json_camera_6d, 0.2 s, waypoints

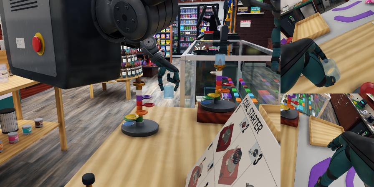R 373 -77 660, 2 97 25, 70 -19 69, 96, tips 15 -12 123, 21 106 124, 4 106 125, -13 107 122. L 127 -24 1115, -3 100 2, -97 -4 24, 26, tips 15 -18 124, 15 -75 125, 7 -43 65, -10 -41 58. Base. Camera 437, -2 -97 -25
{"right": {"position": [0.373, -0.077, 0.660], "rotation": [-0.714, -0.160, 0.682, 0.700, -0.193, 0.687], "gripper": 0.096, "thumb": [0.015, -0.012, 0.123], "index": [0.021, 0.106, 0.124], "middle": [0.004, 0.106, 0.125], "ring": [-0.013, 0.107, 0.122]}, "left": {"position": [0.127, -0.024, 1.115], "rotation": [-0.239, 0.016, -0.971, -0.970, -0.038, 0.239], "gripper": 0.026, "thumb": [0.015, -0.018, 0.124], "index": [0.015, -0.075, 0.125], "middle": [0.007, -0.043, 0.065], "ring": [-0.010, -0.041, 0.058]}, "base": [0.000, 0.000, 0.000]}

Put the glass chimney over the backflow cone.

{"right": {"position": [0.373, -0.078, 0.660], "rotation": [-0.714, -0.159, 0.682, 0.700, -0.192, 0.688], "gripper": 0.096, "thumb": [0.015, -0.012, 0.123], "index": [0.021, 0.106, 0.124], "middle": [0.004, 0.106, 0.125], "ring": [-0.013, 0.107, 0.122]}, "left": {"position": [0.108, -0.073, 1.099], "rotation": [-0.239, -0.020, -0.971, -0.970, -0.035, 0.239], "gripper": 0.011, "thumb": [0.016, -0.025, 0.123], "index": [0.016, -0.068, 0.124], "middle": [0.007, -0.044, 0.065], "ring": [-0.010, -0.041, 0.059]}, "base": [0.000, 0.000, 0.000]}
